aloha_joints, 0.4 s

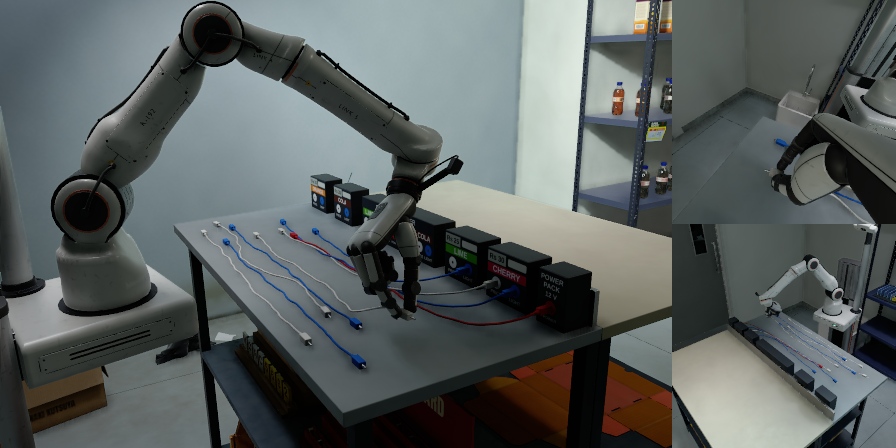R joints 28 34 93 -59 99 148, 439 -373 71, 0 -38 -93, -99 13 -5, 0, tips 22 51 177, 23 81 179, 9 63 93, -14 58 82, -30 59 75. Torso joints 528. Base. Camera -206 -1062 492, 57 77 -28, 80 -61 -4
[0.490, 0.592, 1.627, -1.031, 1.728, 2.590, 0.00, 0.022, 0.051, 0.177, 0.023, 0.081, 0.179, 0.009, 0.063, 0.093, -0.014, 0.058, 0.082, -0.030, 0.059, 0.075, 0.528, 0.000, 0.000, 0.000]

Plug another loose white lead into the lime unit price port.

[0.365, 0.487, 1.719, -1.090, 1.643, 2.499, 0.00, 0.023, 0.065, 0.173, 0.025, 0.069, 0.175, 0.009, 0.064, 0.089, -0.014, 0.060, 0.080, -0.031, 0.059, 0.072, 0.527, 0.000, 0.000, 0.000]
